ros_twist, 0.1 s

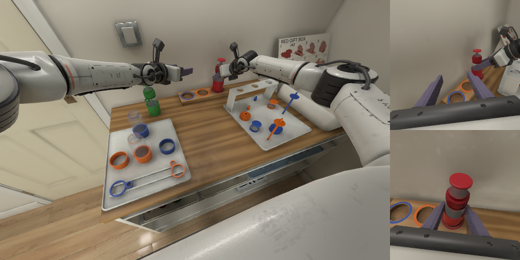R 785 -415 975, 79 -2 -62, -3 -100 -1, 57. L 733 -182 1077, 68 -66 -31, -70 -72 0, 72. Base. Head -20 49. Camera 144 -27 1342, 62 -23 -75, -34 -94 0

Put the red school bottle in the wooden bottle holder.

right_twist: {linear: {x: 0.005, y: -0.004, z: -0.036}, angular: {x: 0.00, y: 0.00, z: 0.00}}
right_gripper: {position: 0.047}
left_twist: {linear: {x: 0.000, y: 0.000, z: 0.000}, angular: {x: 0.00, y: 0.00, z: 0.00}}
left_gripper: {position: 0.072}
cmd_vel: {linear: {x: 0.000, y: 0.000}, angular: {z: 0.00}}
head: {pan: 0.00, tilt: 0.00}
